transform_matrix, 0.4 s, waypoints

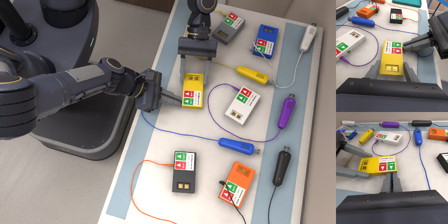R 522 -96 816, 79 15 -59, 19 -98 0, 5. L 555 -14 820, 14 -77 -63, -98 -18 0, 59. Base. Camera 589 -433 1626, -9 34 -94, 96 28 1
right matrix: 0.577 0.189 0.794 0.522 0.114 -0.982 0.151 -0.096 0.809 0.003 -0.588 0.816; gripper: 0.005
left matrix: 0.115 -0.983 0.142 0.555 -0.614 -0.183 -0.767 -0.014 0.781 0.001 -0.625 0.820; gripper: 0.059
base: 0.000 0.000 0.000

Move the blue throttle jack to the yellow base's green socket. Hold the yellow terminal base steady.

right matrix: 0.579 0.190 0.793 0.521 0.114 -0.982 0.153 -0.098 0.807 0.002 -0.590 0.816; gripper: 0.000
left matrix: 0.118 -0.983 0.142 0.554 -0.614 -0.185 -0.768 -0.016 0.781 0.004 -0.625 0.820; gripper: 0.049
